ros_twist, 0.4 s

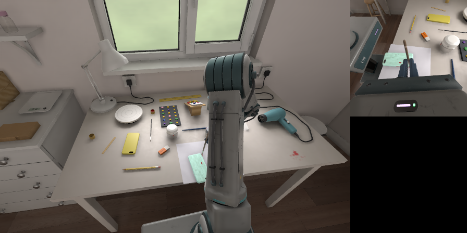R 418 -103 861, -14 75 -65, 98 18 0, 5. Base. Head -11 42. Camera 5 134 1420, 72 -14 -67, -20 -98 0

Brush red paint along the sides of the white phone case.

twist: {linear: {x: 0.020, y: 0.007, z: 0.000}, angular: {x: 0.00, y: 0.00, z: 0.65}}
gripper: {position: 0.000}
cmd_vel: {linear: {x: 0.000, y: 0.000}, angular: {z: 0.000}}
head: {pan: 0.00, tilt: 0.00}
